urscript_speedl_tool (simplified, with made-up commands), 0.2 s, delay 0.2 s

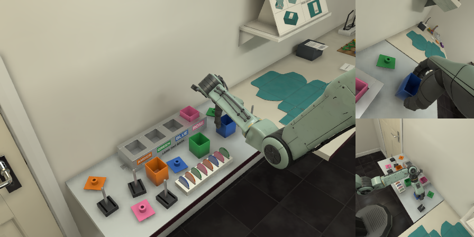R 179 777 967, 0 100 0, 78 0 63, 74, tips 20 10 149, 31 102 150, 8 102 150, -13 48 80. Base. Camera 843, -2 62 79, 100 4 0

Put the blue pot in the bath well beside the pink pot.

speedl(in_tool([0.000, 0.000, 0.000, 0.00, 0.00, 0.00]), a=5)
rq_move(124)
set_thumb([0.001, 0.013, 0.000])
set_index([0.000, -0.021, 0.000])
set_middle([0.000, -0.021, 0.000])
set_ring([0.000, 0.000, 0.000])
set_base([0.000, 0.000, 0.00])
